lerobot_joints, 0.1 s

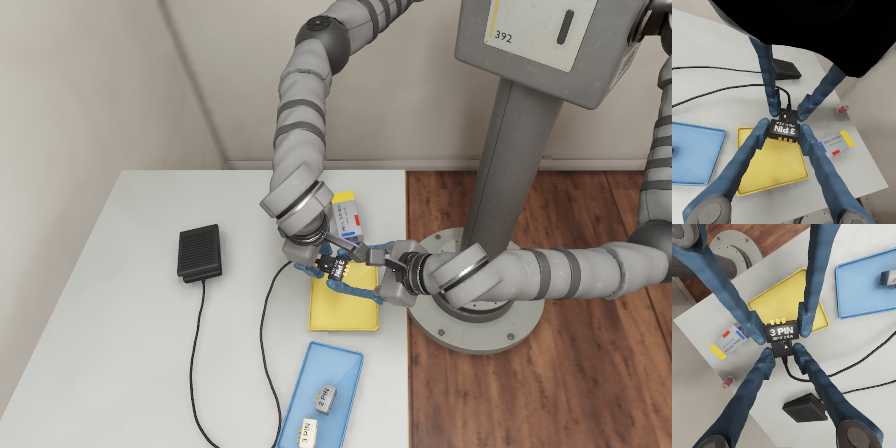R joints 87 5 -88 47 -139 127 65, 637 -86 944, -17 -15 -97, 92 34 -21, 29. L joints 50 23 -49 84 -114 68 135, 622 -41 936, 19 -82 -54, -91 -35 21, 44. Camera 907 273 1646, -40 -44 -80, -65 75 -9
{"right_j1.pos": 86.7, "right_j2.pos": 5.4, "right_j3.pos": -88.2, "right_j4.pos": 46.6, "right_j5.pos": -138.7, "right_j6.pos": 127.1, "right_j7.pos": 65.3, "right_grip.pos": 23, "left_j1.pos": 49.7, "left_j2.pos": 23.3, "left_j3.pos": -48.9, "left_j4.pos": 84.3, "left_j5.pos": -113.8, "left_j6.pos": 67.9, "left_j7.pos": 134.6, "left_grip.pos": 36}

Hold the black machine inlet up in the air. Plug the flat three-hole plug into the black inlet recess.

{"right_j1.pos": 86.6, "right_j2.pos": 5.2, "right_j3.pos": -87.9, "right_j4.pos": 46.9, "right_j5.pos": -138.4, "right_j6.pos": 127.2, "right_j7.pos": 65.6, "right_grip.pos": 0, "left_j1.pos": 49.8, "left_j2.pos": 22.6, "left_j3.pos": -49.0, "left_j4.pos": 83.8, "left_j5.pos": -113.9, "left_j6.pos": 67.6, "left_j7.pos": 134.6, "left_grip.pos": 28}
